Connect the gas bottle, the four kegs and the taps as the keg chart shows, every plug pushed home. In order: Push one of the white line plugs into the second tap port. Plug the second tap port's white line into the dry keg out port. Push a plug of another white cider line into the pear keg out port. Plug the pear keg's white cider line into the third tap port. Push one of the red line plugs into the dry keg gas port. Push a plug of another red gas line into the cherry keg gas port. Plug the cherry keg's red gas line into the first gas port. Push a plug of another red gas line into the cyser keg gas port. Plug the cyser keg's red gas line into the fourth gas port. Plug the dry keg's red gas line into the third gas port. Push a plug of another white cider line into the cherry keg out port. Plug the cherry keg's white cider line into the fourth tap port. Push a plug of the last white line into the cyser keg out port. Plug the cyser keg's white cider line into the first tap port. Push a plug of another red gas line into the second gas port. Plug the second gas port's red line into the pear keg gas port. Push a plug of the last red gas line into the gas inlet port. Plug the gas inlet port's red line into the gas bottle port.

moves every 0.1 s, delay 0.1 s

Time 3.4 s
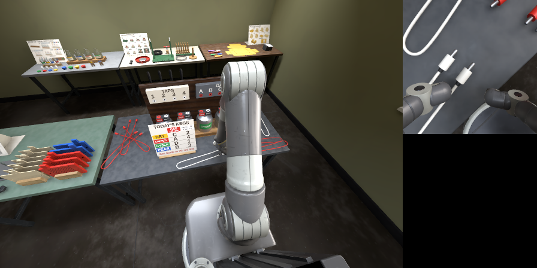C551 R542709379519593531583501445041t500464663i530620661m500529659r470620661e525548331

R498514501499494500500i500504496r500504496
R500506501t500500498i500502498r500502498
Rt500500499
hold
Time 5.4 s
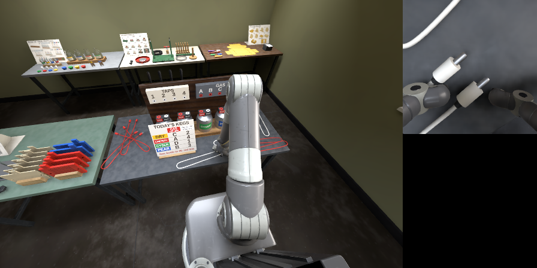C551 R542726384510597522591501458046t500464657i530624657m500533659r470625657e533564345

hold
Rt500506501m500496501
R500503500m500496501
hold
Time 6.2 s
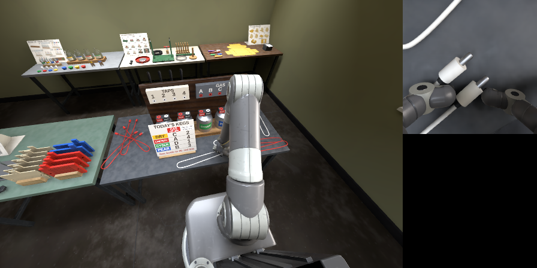C551 R542726384510597523590501457029t500471657i530624657m500524659r470625657e534564345

Rm500496501
Rm500496501
Rm500496501
Rm500496501
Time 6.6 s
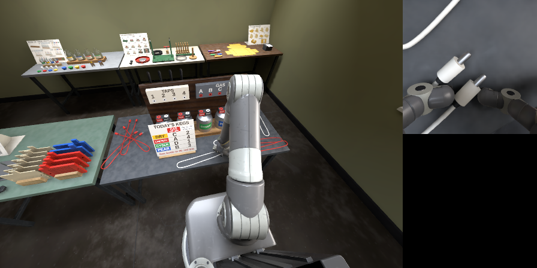C551 R542727384510597523590501457026t500469657i530624657m500519659r470625657e534564345

Rm500496501
Rm500500501
Rt500508499i500497503m500493497r500497503
Rt500514497i500493506m500485492r500493506
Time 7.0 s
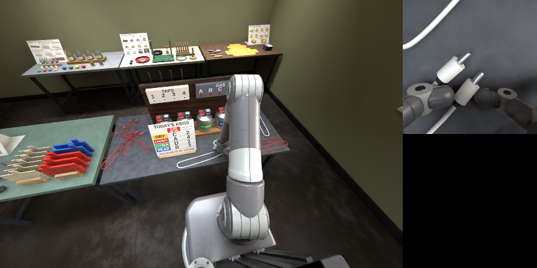C551 R542727384510597523590501457022t500470657i530624657m500515659r470624657e534564345

Rt500517494m500479487
Rt500515494i500492506m500481489r500492506
Rt500514495i500492506r500492506
Ri500492506m500481489r500492506
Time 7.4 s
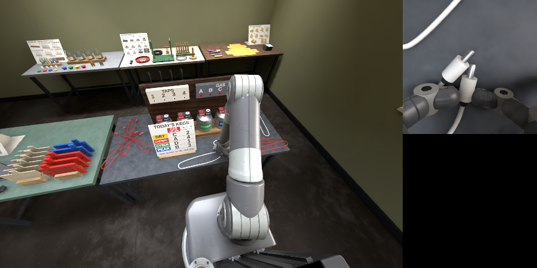C551 R542727384510597523590501457012t500477655i530616664m500511657r470616664e534564345

Rt500513496i500492505m500480489r500492505
Rt500514495i500492505m500479488r500492505
Ri500492505r500492505
R500503499i500492505m500478487r500492505
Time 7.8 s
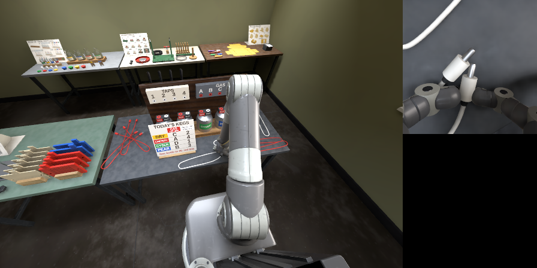C551 R542727384510597523590500457011t500478656i530610668m500512659r470605671e533564345

R500502499
R500499499i500492505
R500495500
R500489500t500515494i500493504m500477486
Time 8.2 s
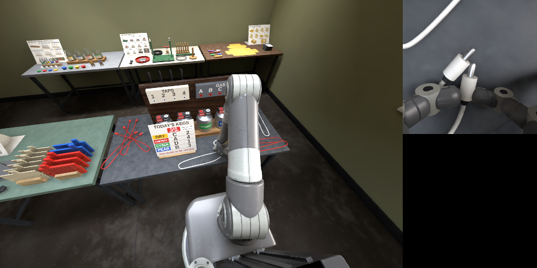C551 R542726384510597522590500457011t500478656i530605672m500512660r470600675e532563344

R500483500
R500478500t500512495i500496502m500482489r500499500
R500477500t500508497i500495502m500486493r500498501
R500479500t500507498m500488494
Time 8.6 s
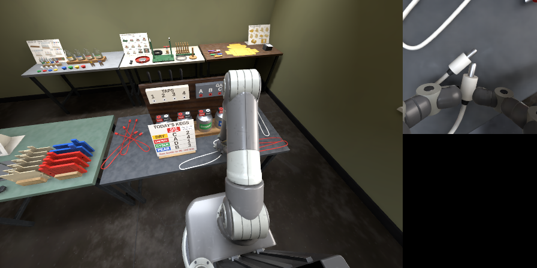C551 R542717384510597522590501457011t500478657i530599675m500512660r470599675e527556339

R500483500i500497501r500498501
Rt500507497i500497501r500499500
R500498500
Rr500499500
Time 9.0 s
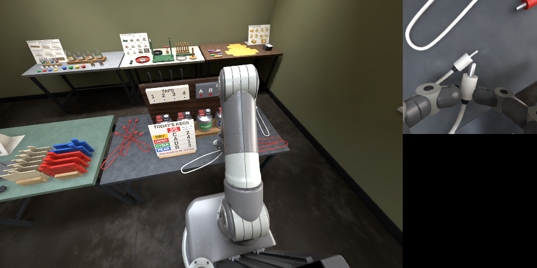C551 R542712384510597522590501457012t500478658i530595676m500513661r470597676e524553335

R500500500
Rr500498501
hold
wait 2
R499490500499500501500
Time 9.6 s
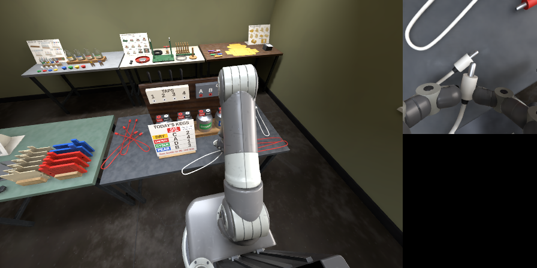C551 R542712384510597522590500457012t500478658i530594677m500513661r470595676e524553335

R495478501499501503500
R486467504498505507500t500508496i500501500m500486492
R477463507496509511500m500488493
R470463512494513515500t500509496m500485491
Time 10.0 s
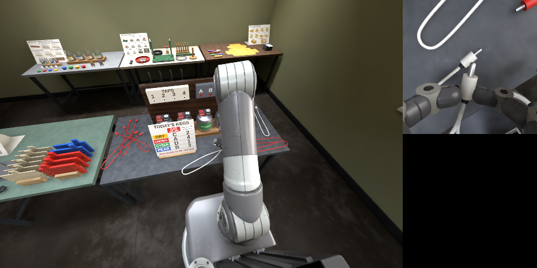C551 R539704385505598521589505454012t500478658i530594676m500513661r470595677e519548330

R466466516493515517500t500510495m500483490
R467467520492516517500t500512494m500481488
R470467522492516518500t500513493m500479486
R473466523492516518500t500514493m500477485
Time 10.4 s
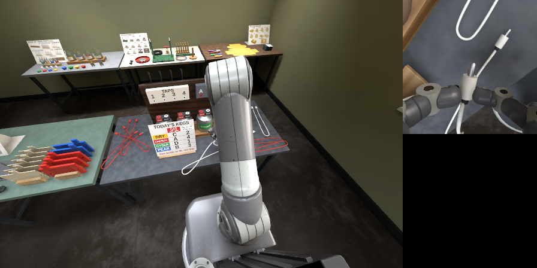C551 R523686392483598512571520433011t500478658i530595676m500512661r470595677e515543323

R478464525491516519500t500515492m500476484
R482462528492517519500
R485461530492517518500
R487460529493516519500
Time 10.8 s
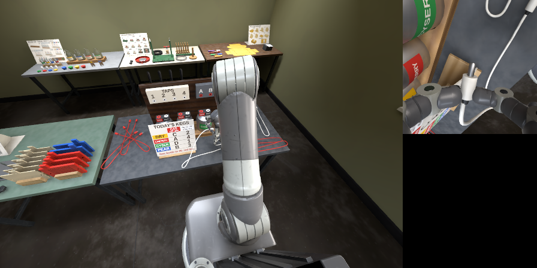C551 R514672402463592508548527417011t500479657i530595676m500512661r470595677e519544324

R489460530494516519500
R490460531495517519500
R489461531496517520500
R487464530497516521500
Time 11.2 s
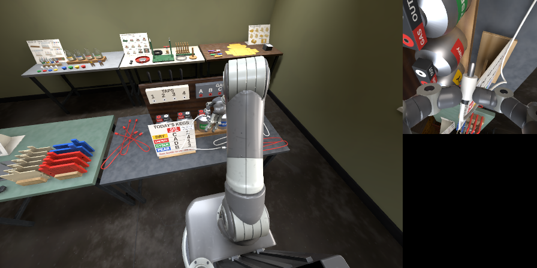C551 R508655415442581512518527405011t500479657i530595676m500512661r470595677e526545327

R485468529499516521500
R480474527500516521500
R476481524500515522500
R471492521501514523500
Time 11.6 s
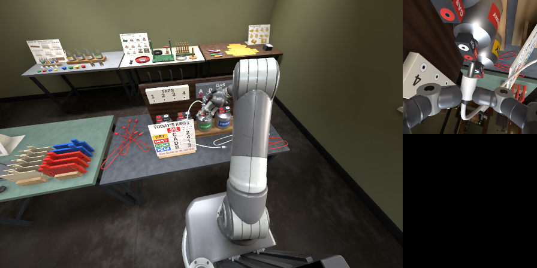C551 R501640428425561526487525404010t500479657i530595676m500512661r470595677e532546328

R468502518502513522500
R467513514502512521500
R466520511503510519500
R471525510504507515500
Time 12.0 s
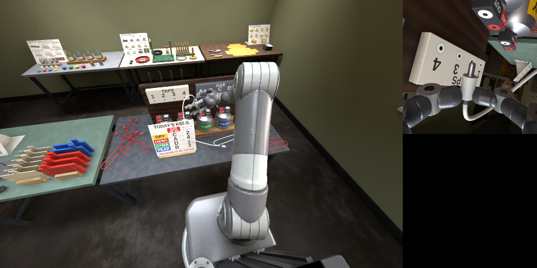C551 R485641436416532543460517410010t500479657i530595676m500512661r470595677e535553336

R477525508504505511500
R482524506503504507500
R486522505502502504500
R490517504501501502500
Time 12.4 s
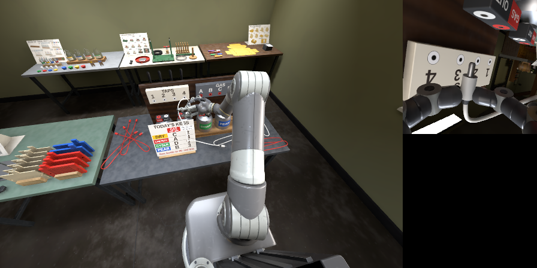C551 R475651440415518550452516413010t500479657i530595676m500512661r470595677e535563344

R493513503t500512495i500498500m500480488r500498500
Rt500509497i500497501m500485492r500497501
R499502500t500507497m500487493
Rt500508497i500500501r500501500
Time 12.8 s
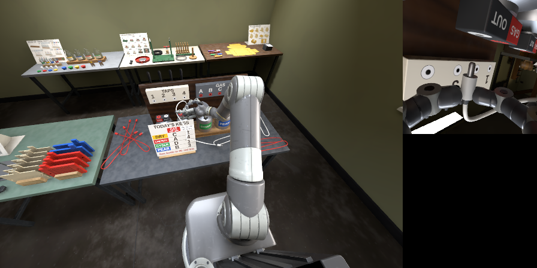C551 R473655441415517550452516414011t500479658i530593677m500512661r470593677e535565346

Ri500501500
hold
hold
hold
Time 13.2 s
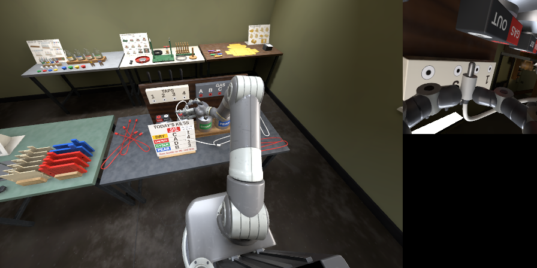C551 R473655441415517551452516414011t500478658i530593677m500513661r470594677e535565346

hold
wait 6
R500506500499501501500
R500512500
R500515500498501501500
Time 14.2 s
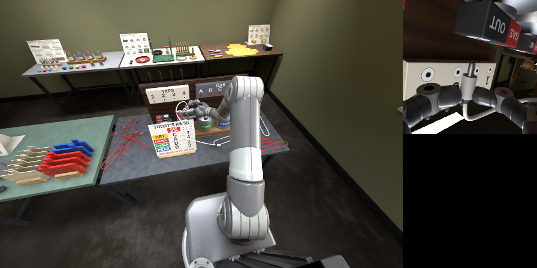C551 R473658441416517551451514414011t500478658i530593677m500513661r470594677e535567347

R500514500
R500511500
R500507500i500501499r500501499
R500506500
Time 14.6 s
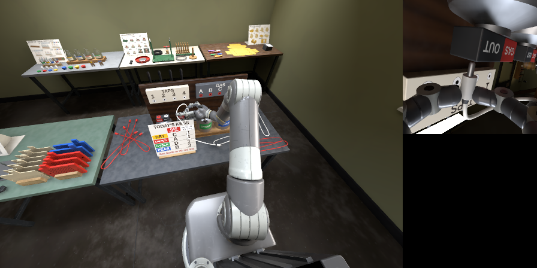C551 R473662441416517551450513414011t500478658i530594677m500513661r470594677e535570349

R500506500t500509496m500485492
R500506500t500511495m500483490
R500505500t500512494m500481488
R501505500t500513493m500479486
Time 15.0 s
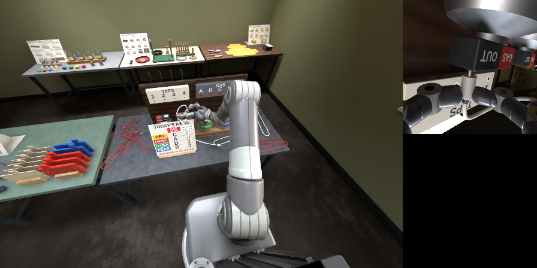C551 R473664441416517551451513414010t500479658i530594676m500512661r470595676e535572350

R501506500t500514492m500477485
Rt500515492m500475483
hold
Rm500474483
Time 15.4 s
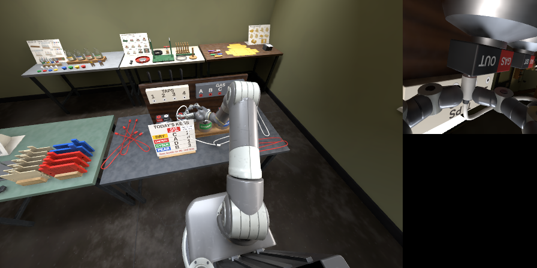C551 R472665441416517551451513414010t500480658i530594676m500512661r470595676e535572350

hold
R501502501
hold
hold
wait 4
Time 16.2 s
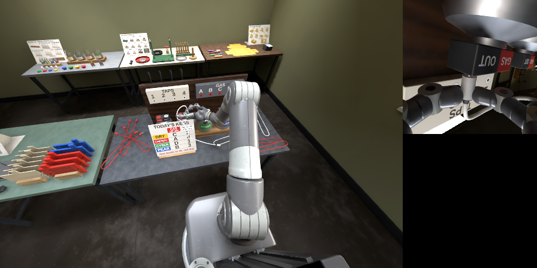C551 R472665441416517551450513414010t500480658i530594676m500512661r470595676e535573350

hold
hold
hold
hold
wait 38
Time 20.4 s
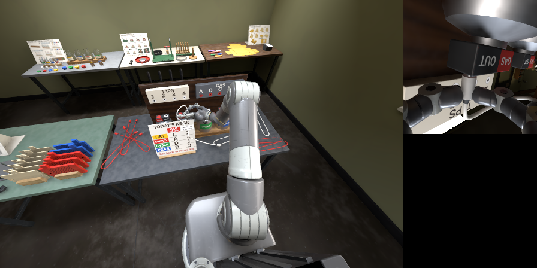C551 R472665441416517551450513414010t500480658i530594676m500512661r470595676e535572350

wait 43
R501501501
Rt500515492
Rt500511494i500508496m500482488r500508496
Rt500503498i500520489m500496495r500517491
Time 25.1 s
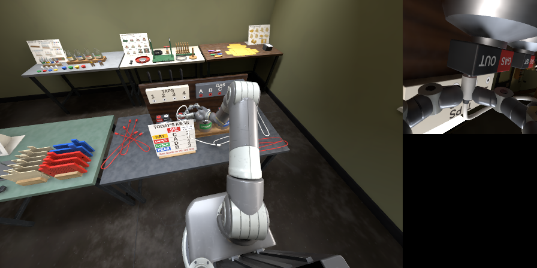C551 R472665441416517551450513414010t500480658i530596676m500513661r470595676e535572350

Rt500498500i500519489m500507498r500523486
Rt500497500i500520487m500508499r500522486
Rt500496500i500514489m500508499r500520485
Rt500497500i500510492m500505500r500518484
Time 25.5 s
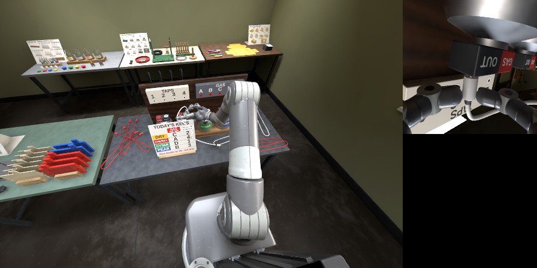C551 R473666441416517551450512414017t500478658i530618663m500519660r470616664e535572350

Rt500499500m500501500r500514486
R499500499499500499500i500505496r500511489
R499500499495501495500i500503497r500511489
R499499499491501492500
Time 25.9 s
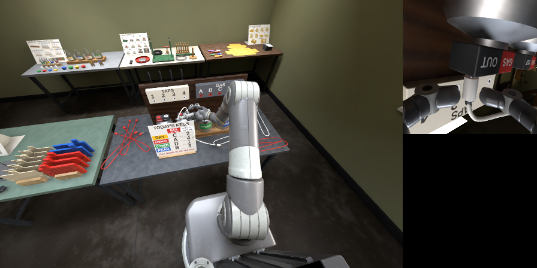C551 R473666441417521551450510414022t500477657i530624657m500521660r470629653e534571349

R499498500488502490500r500505494
R499500501487503489500r500501498
R499500501487503489500r500500499
R499499501488503490500r500501499
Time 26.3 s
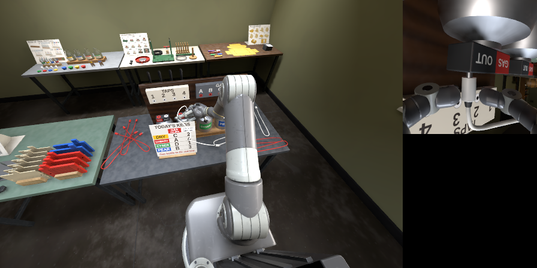C551 R472666441423542548448501415021t500477658i530625657m500521660r470627654e527562344

R500499501488503490500r500503498
R500499502487503489500
R499499502487503489500r500499501
R498499501488503490500r500495505
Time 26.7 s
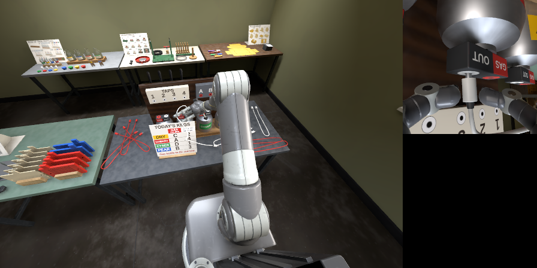C551 R473667442431559542444494417021t500477658i530625657m500521660r470630651e521559341

R499499501493502494500r500495505
R500500501498501497500
hold
Rt500504500m500496500
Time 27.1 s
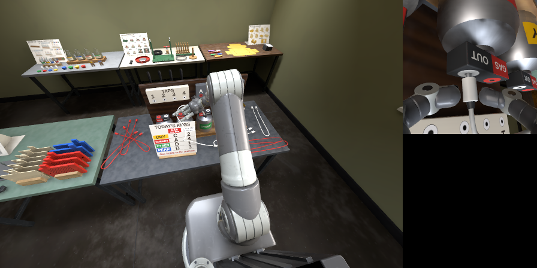C551 R473667442437568538442491419021t500477658i530625657m500521660r470626656e516558339

Rt500505500m500495500
hold
Rt500504500m500495500
Rt500504498i500497503m500492496r500497502
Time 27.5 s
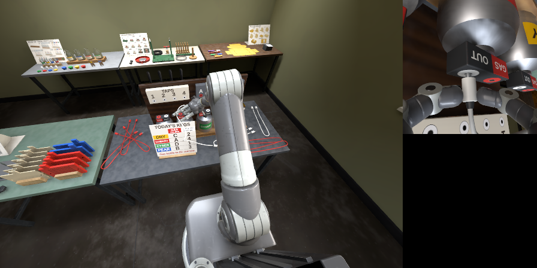C551 R473667442437568538442491419015t500480658i530625657m500518660r470625656e516558339

Rt500509495i500493506m500483491r500494505
R500500500t500514491i500493506m500476485r500493506
R500499499i500492506m500477486r500492506
R500497499t500515492i500492506r500492506
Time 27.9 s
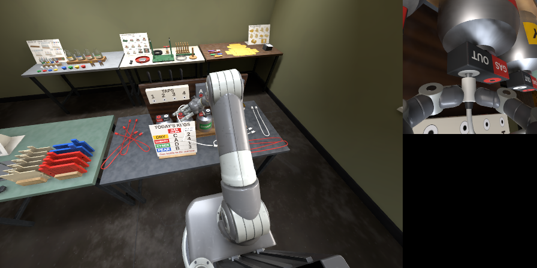C551 R473667442437568538442492419011t500481658i530619662m500515659r470620661e516558339

R500493499t500515491i500492506m500478487r500492506
R500488499i500492505r500492505
R500484499t500516491i500492505r500492505
R500483500i500492505r500492505
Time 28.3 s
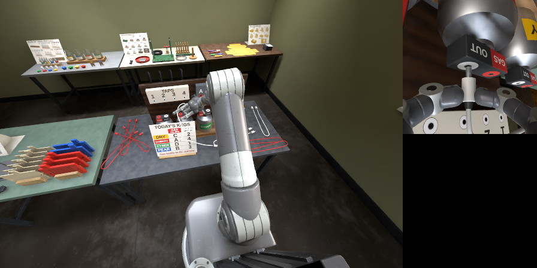C551 R472663442437568538442492419011t500481658i530609669m500515659r470611668e516556338

R500484501i500492505r500492505
R500487500i500492504m500477486r500492505
R500492500r500492504
R500497500i500496502r500493504
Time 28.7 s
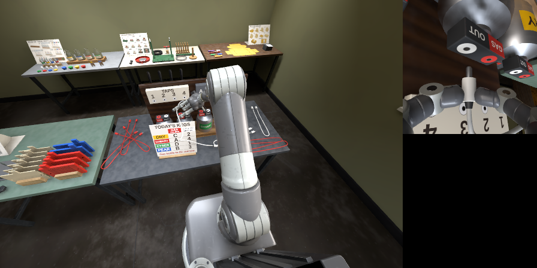C551 R472657442437568538442492419011t500481658i530598675m500515659r470601673e516553335

Ri500496502r500494503
hold
hold
hold
R499491500502498499500
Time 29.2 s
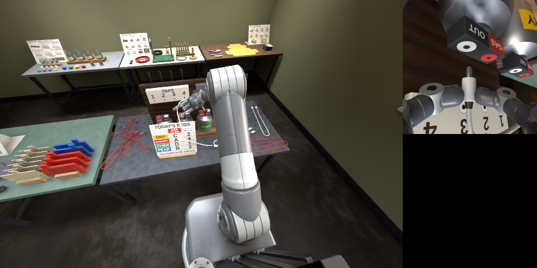C551 R472657442437568538442492419011t500481658i530595676m500515659r470596676e516553334

R497482499505495497500
R492475496510490496500
R487473493515486495500
R484476492518485494500
